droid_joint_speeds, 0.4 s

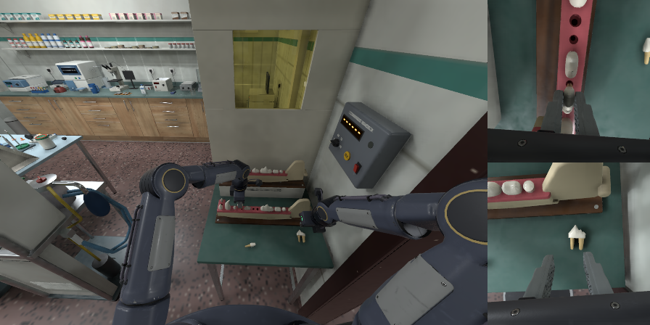R joints -10 16 -18 124 -34 20 19, 429 -261 173, 34 0 -94, 0 -100 0, 35. L joints -11 61 16 70 -37 64 -51, 565 22 128, 0 0 -100, -100 3 0, 13. Torso joints 562. Base. Camera 59 0 788, 78 1 -62, 1 -100 0

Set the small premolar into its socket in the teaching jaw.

[0.00, 0.00, 0.00, 0.00, 0.00, 0.00, 0.00, 0.68, 0.03, 0.09, -0.02, 0.01, -0.02, -0.11, 0.00, 0.74, 0.000, 0.000, 0.000, 0.000]
